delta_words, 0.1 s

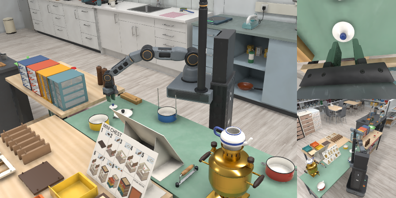R -341 1021 2045, 0 100 0, -69 0 -72, 30. Base. Camera 1816, -3 45 89, 100 6 0

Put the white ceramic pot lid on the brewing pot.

R right 6 down 16 away 1 tipaway 1 ccw 1 B500500500
